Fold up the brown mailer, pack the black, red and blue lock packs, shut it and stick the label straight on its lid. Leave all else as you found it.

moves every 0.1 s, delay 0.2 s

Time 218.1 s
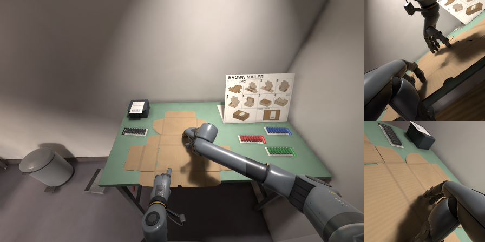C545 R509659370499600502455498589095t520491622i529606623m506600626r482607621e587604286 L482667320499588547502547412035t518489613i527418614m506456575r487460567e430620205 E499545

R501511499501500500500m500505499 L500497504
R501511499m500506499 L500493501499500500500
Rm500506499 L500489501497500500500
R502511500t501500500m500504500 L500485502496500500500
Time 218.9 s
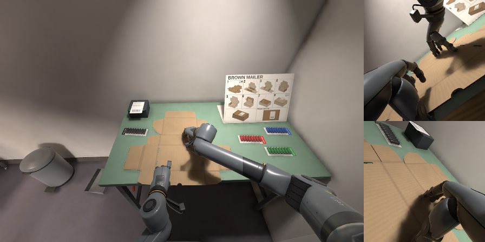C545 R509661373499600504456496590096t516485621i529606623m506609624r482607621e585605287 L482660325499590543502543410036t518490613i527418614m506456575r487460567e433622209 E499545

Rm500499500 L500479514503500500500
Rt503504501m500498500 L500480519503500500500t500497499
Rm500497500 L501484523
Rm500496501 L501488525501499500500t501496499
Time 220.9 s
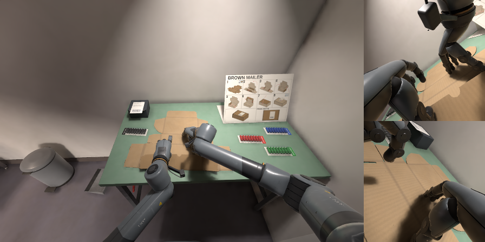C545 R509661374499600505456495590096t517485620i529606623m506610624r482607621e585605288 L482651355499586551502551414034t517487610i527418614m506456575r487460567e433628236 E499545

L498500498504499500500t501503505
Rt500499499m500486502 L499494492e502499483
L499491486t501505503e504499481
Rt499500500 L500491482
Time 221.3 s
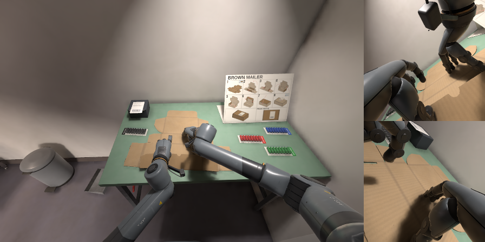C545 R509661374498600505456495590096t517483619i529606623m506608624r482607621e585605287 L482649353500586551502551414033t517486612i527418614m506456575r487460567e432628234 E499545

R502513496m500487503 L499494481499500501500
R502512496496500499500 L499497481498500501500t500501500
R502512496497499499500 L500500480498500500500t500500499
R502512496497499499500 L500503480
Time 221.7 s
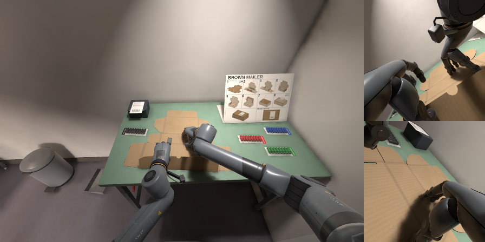C545 R509661374498600505456494590096t517483619i529606623m506608624r482607621e585605287 L481645346499585552502552415037t518491615i527418614m506456575r487460567e433627226 E499545

L500505481499500500500t499499498
L501506484t499498499
L501507488
R503512496 L501505493
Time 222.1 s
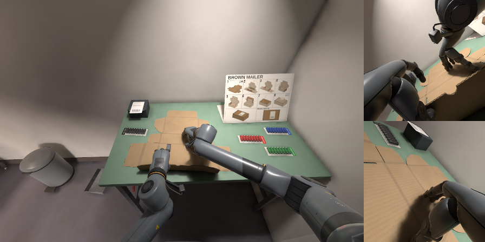C545 R509661373498600506456493590096t517482619i529606623m506607625r482607621e585606286 L481646336499586550502550414037t518491614i527418614m506456575r487460567e432625218 E499545

hold
Rt499500500m500487502
hold
hold
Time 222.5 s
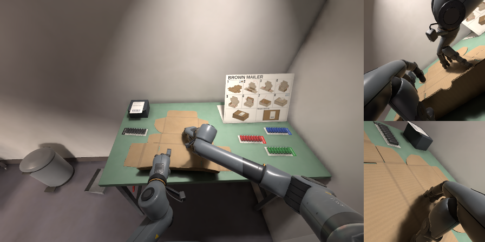C545 R509661373498600506456494590096t517482619i529606623m506607625r482607621e585606286 L482647332499586550502550414036t517489613i527418614m506456575r487460567e431624214 E499545

hold
R501512495 L499501500
R499512492 L497501497500499500500 B503500497
R497512489t498500500m500487501 L496501494 B507500493
R497512488496498499500t499500500 L497501492500499500500 B509500488
R498512487m500489501 L497501491 B511500486
R500512487497499499500m500490502 L497501490499499500500 B511500486
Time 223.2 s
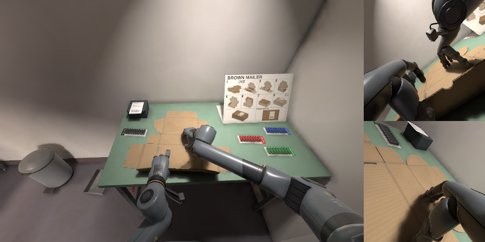C545 R507661372498600506456493589096t516482619i529606623m506606625r482607621e585606286 L481647331499586550502550414036t517489613i527418614m506456575r487460567e431623213 E499545

R499512490497499499500t500501500 L496500492499498500500e495496493 B509500488
R498512494m500493502 L495501495 B505500492
R497512497496499498500 L495501498500499500500
R497512498t500501501m500494502 L495501500500498500500
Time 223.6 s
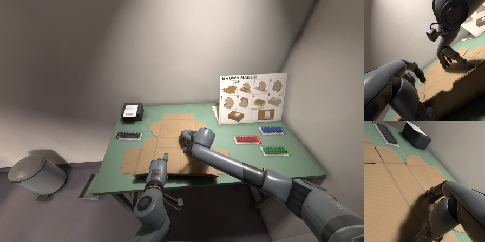C545 R504661367496600506453493588096t516481618i529606623m506603624r482607621e586607284 L479647326498587550504550413036t517489613i527418614m506456575r487460567e429621208 E499545

R496512498496499498500m500496502e495498506 L495501501
R495512498m500497503 L496501501500499500500
R495512497496499499500m500498503
Rm500500502 L497501502
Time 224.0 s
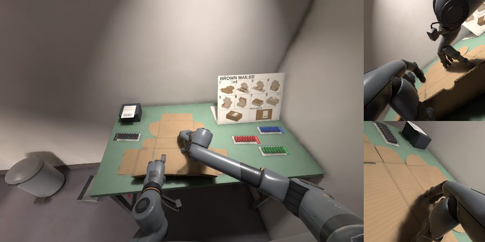C545 R502661368498600506452493588096t516481618i529606623m506602624r482607621e584607285 L476647325497587550506550414036t517489613i527418614m506456575r487460567e428621207 E499545

R498513497m500501501 L498501502
Rm500502501
Rm500503501
Rm500504501
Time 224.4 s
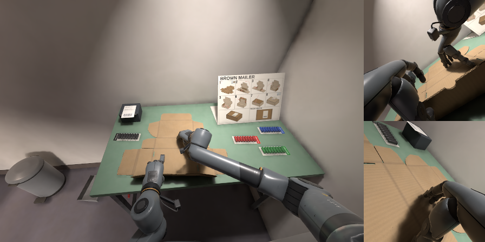C545 R502661367498600507452493588096t515481618i529606623m506602626r482607621e584607285 L476647325497586550506550414036t517489613i527418614m506456575r487460567e428620207 E499545

R499502502500500500500t501501500m500505500 L493503501500504500500 B500500500
Rt502501500m500505500 L479505500500513500500
R499502502m500503499 L468506497500521500500
R500501500m500501499 L465506496501525499500
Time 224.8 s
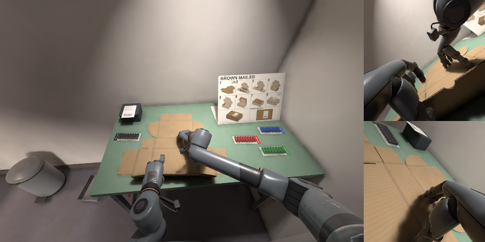C545 R502660367497600508453492588096t515481618i529606623m506605626r482607621e584607284 L475648325497586550504550414036t517489613i527418614m506456575r487460567e426620206 E499545

Rm500500499 L466506495501525499500
L466506496500525500500
L471504501500524500500
L480499513500521500500
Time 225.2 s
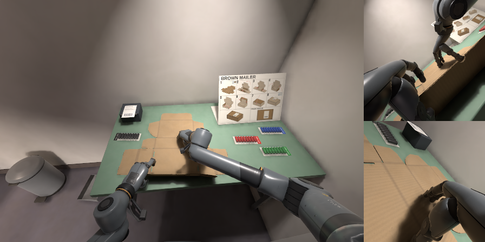C545 R502661367498600507452493588096t517481618i529606623m506607625r482607621e585607285 L462650323515586549474551418035t517489613i527418614m506456575r487460567e403607206 E499545

Rt500501501 L491494524498518501500
L500493529496517502500
L507495530495518504500t500500499
R499501500 L515496528494518506500
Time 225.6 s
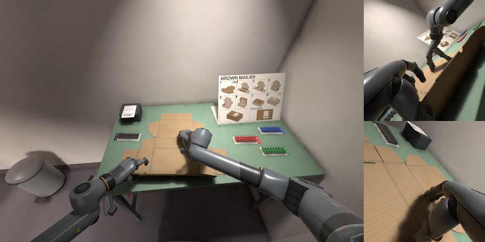C545 R502661367498600507452493588096t517482618i529606623m506607625r482607621e584607285 L454650327530586541449550430036t517490613i527418614m506456575r487460567e386595219 E499545

L522496524494517506500t501500499e494475567
L529497517495517506500
L533499509497517506500
L533500501498517504500t500499500
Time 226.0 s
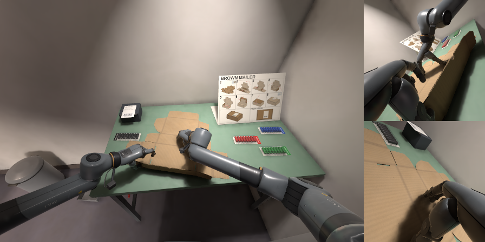C545 R502661367498600507452493588096t516482619i529606623m506607625r482607621e584607284 L460648338532591525428541443036t517490613i527418614m506456575r487460567e378583248 E499545

L533502492499517502500
L531504485500517500500
L526505479500515500500t499499500
L520507475500510500500
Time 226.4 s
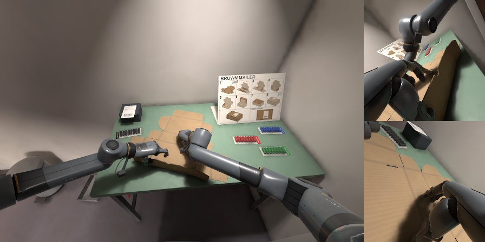C545 R502661367498600507452493588096t516482619i529606623m506607625r482607621e584607284 L474649339531594514414534463036t518490612i527418614m506456575r487460567e382581266 E499545

L514506478500506500500
L507504486t500501500
L500500500500500499500
L492496515500497499500
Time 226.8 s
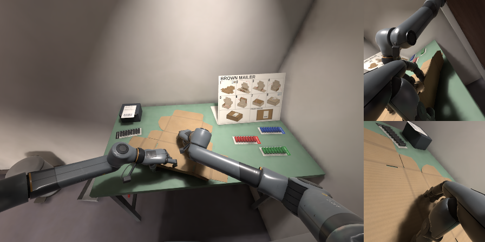C545 R502661367498600507452493588096t516482619i529606623m506607625r482607621e584607285 L483652329533594508409534477035t517489612i527418614m506456575r487460567e384583269 E499545

L485492525500493500500
L478492526499488500500
L473494521500485500500
L470496514501484500500t499499500
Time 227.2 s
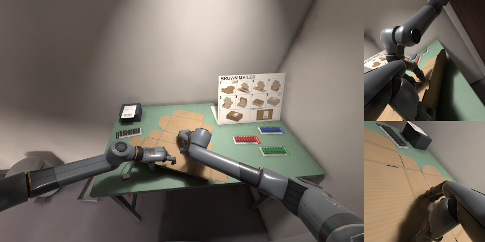C545 R502661367498600507452493588096t516482619i529606623m506607625r482607621e584607285 L480650334533594510410534473036t518490613i527418614m506456575r487460567e384583268 E499545

L469498506501485499500
L470499499502485497500
L470497497503488496500
L465493504
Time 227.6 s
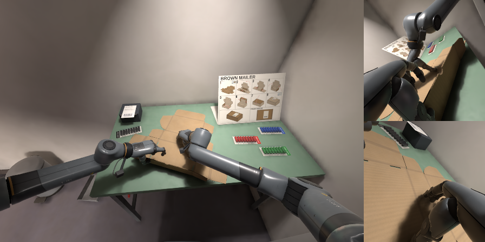C545 R502661367498600507452493588096t516482619i529606623m506607625r482607621e584607285 L467648341530594517419535453035t517489613i527418614m506456575r487460567e380580261 E499545

L465492515499501502500
L473495530497507506500
R501502501 L482499540496512509500
L489502545495514510500
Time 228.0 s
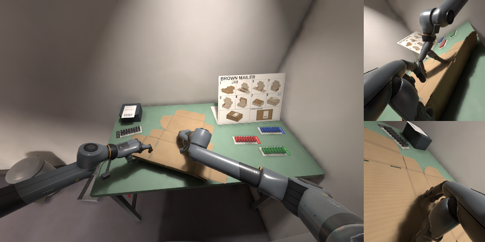C545 R502661367498600507452493588096t516482619i529606623m506607625r482607621e584607285 L453646343531593522424538447035t517489613i527418614m506456575r487460567e377578253 E499545

L493504546494514511500t500501500
L494506545495514511500
L496512540496512510500
L501524527497508508500
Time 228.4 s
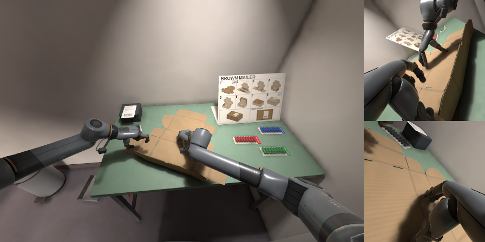C545 R502661367498600507452493588096t517482619i529606623m506607625r482607621e584607284 L446647361521597510411523461035t517489613i527418614m506456575r487460567e384576274 E499545

L504530515498505505500
Rt499500500 L502527506t500499500
L500519502
L499514499
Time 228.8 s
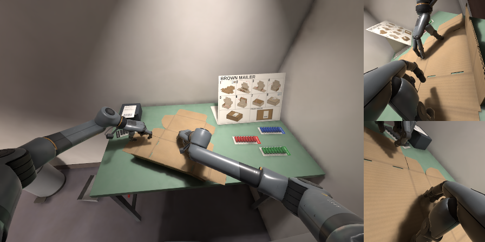C545 R502661367498600506452493588096t517482619i529606623m506607625r482607621e584607284 L446656373511599502404511473036t517490613i527418614m506456575r487460567e399581290 E499545

L500510500
L501507500
L500505500
Lt500501501
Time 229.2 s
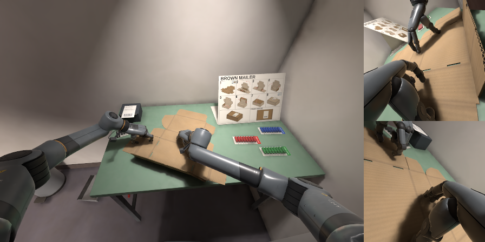C545 R502661367498600507452493588096t516482619i529606623m506607625r482607621e584607285 L446663374510599502404511473035t517489612i527418614m506456575r487460567e403585291 E499545

hold
hold
R501501500501500501500 L500496499
R501501500503500503500 L501486497
L505476489501503498500
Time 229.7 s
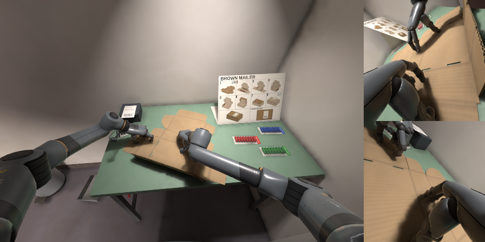C545 R502661367498600507452493588096t516482619i529606623m506607625r482607621e584607285 L446663374510599503404510473035t518489612i527418614m506456575r487460567e403585292 E499545

L510472479501507496500
L513474472500508495500
L515480469500509495500
L517491466500510495500
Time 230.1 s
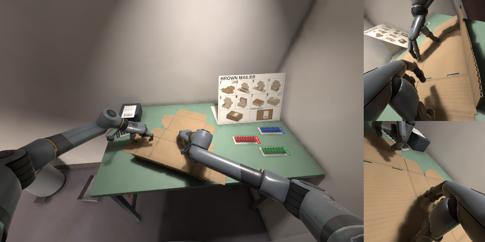C545 R502660367495600509453490588096t516481618i529606623m506607625r482607621e585608283 L448654369512599503403513478036t517490613i527418614m506456575r487460567e396580288 E499545

L517501466500510495500
L508507475500506496500
L499509485
L496508489
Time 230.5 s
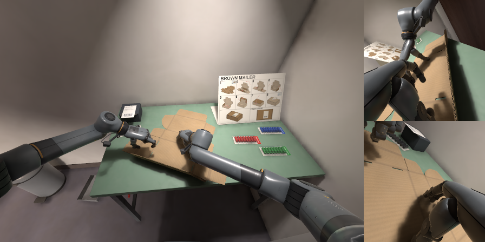C545 R502660367495600509453490588096t516482619i529606623m506607625r482607621e585608283 L456649355519598502402519492036t517490613i527418614m506456575r487460567e390578281 E499545

L497505489
L499502487
L501500484
L502500481
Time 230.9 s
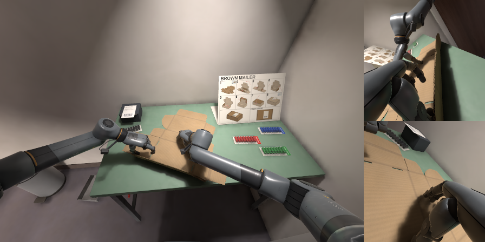C545 R502660367495600509453490588096t516481618i529606623m506607625r482607621e585608283 L455652349521598502402521494036t517490613i527418614m506456575r487460567e387579277 E499545

L504500479
Rt501501501 L505500478t500499500
L506500477
L507501479
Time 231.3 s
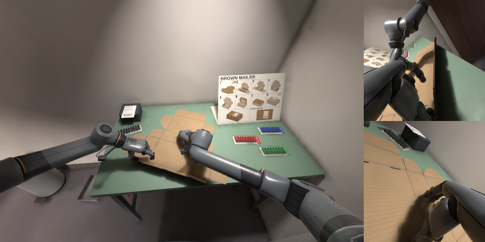C545 R502661367495600508453490588096t516480618i529606623m506607625r482607621e585608283 L456652341521598502402521494036t517490613i527418614m506456575r487460567e384577272 E499545

Rt500503501 L507501481
L507501483t501500500
L506499487
L504493497t502501500
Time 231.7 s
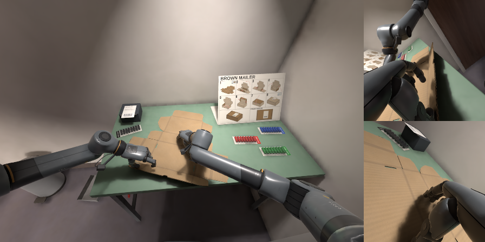C545 R502661367495600508453490588096t517479617i529606623m506607625r482607621e585608283 L459652331521598502402521494035t516489613i527418614m506456575r487460567e381575267 E499545

R500502501500500500500 L502486506
R500504502497500499500t499502501 L501475507
R500506502495500497500 L500468503500499500500t500501500
R500508501496500498500 L497478499501492498500t499500500
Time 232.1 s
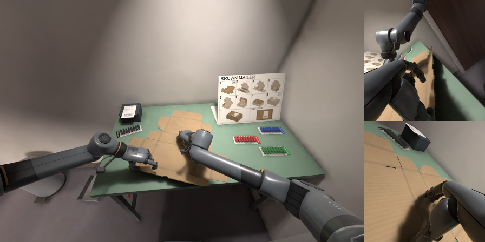C545 R502661367496600508453491588096t517480617i529606623m506607625r482607621e585608284 L461649329521598502402521494036t518489613i527418614m506456575r487460567e380573267 E499545

R501511500t500504502 L495493496502485495500
R501512500498500499500t501505503 L493501495503482494500
Rt501506504 L493503496504481494500
Rt501508504m500500502 L494503497504481494500
